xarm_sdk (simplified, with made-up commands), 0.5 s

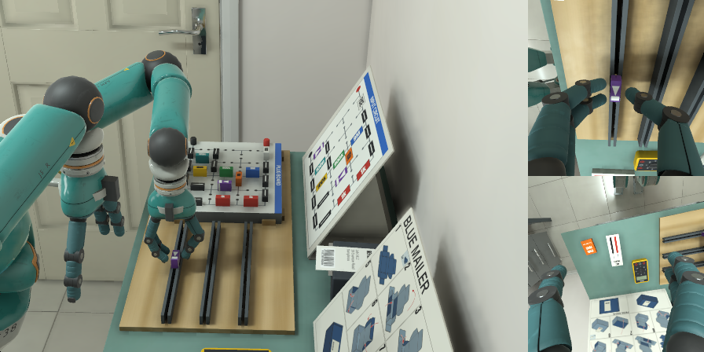R 372 -146 305, 0 0 -100, 0 100 0, 126, tips 0 -75 146, 12 74 147, -12 74 147. L 386 191 63, 1 0 -100, 99 15 1, 24, tips 0 21 145, 12 -20 146, -12 -20 146. Base. Camera 730 -906 931, -13 84 -52, 99 16 2
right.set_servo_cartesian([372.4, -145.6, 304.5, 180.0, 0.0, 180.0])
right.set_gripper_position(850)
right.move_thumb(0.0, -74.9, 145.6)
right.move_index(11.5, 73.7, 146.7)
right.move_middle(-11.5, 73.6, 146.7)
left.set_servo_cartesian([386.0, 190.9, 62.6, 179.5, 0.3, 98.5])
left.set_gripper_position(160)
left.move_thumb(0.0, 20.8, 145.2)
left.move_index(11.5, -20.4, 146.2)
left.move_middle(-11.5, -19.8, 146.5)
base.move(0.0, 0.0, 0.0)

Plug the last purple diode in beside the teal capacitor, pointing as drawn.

right.set_servo_cartesian([372.5, -145.7, 304.4, 180.0, 0.0, 180.0])
left.set_servo_cartesian([385.8, 190.8, 60.0, 179.4, 0.4, 98.6])
left.set_gripper_position(0)
left.move_thumb(0.0, 0.7, 138.7)
left.move_index(11.5, -3.3, 141.9)
left.move_middle(-11.5, -2.1, 142.3)
base.move(-0.1, -0.2, 0.0)
